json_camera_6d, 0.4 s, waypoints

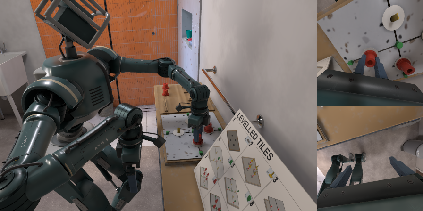R -72 212 697, 4 88 46, 1 46 -89, 110. L 170 137 965, 5 89 46, 54 -41 74, 25. Base. Camera 635, -5 -89 -46
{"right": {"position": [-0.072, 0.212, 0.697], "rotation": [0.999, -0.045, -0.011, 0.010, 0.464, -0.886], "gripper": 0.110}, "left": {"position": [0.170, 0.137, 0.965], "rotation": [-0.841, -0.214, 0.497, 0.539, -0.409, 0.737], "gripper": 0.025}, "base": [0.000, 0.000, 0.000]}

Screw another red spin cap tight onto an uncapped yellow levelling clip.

{"right": {"position": [-0.072, 0.213, 0.697], "rotation": [0.999, -0.044, -0.011, 0.010, 0.464, -0.886], "gripper": 0.110}, "left": {"position": [0.170, 0.137, 0.966], "rotation": [-0.658, -0.316, 0.684, 0.752, -0.332, 0.570], "gripper": 0.037}, "base": [0.000, 0.000, 0.000]}
